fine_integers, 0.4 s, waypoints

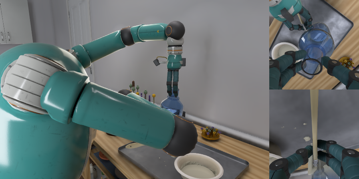R 400 35 79, 58 5 -82, 0 100 6, 1, tips 0 -8 145, 12 10 146, -12 10 146. L 471 44 279, 0 0 -100, 54 84 0, 26, tips 0 21 145, 12 -21 146, -12 -22 147. Base. Camera 160 -648 447, 21 96 -21, 98 -22 -3
40009,3470,7862,285,25253,739,115,0,-795,14541,1151,1047,14602,-1152,1011,14614,47078,4398,27908,-8862,-30110,-61,2596,0,2127,14543,1152,-2124,14596,-1152,-2234,14709,0,0,0

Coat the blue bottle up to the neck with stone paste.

39846,5229,7931,2969,24991,-106,0,0,1937,12836,1152,-1533,13119,-1152,-1275,13419,46985,4314,28135,2701,-31238,108,1181,0,-866,13180,1151,430,13480,-1151,224,13713,15,-11,-7
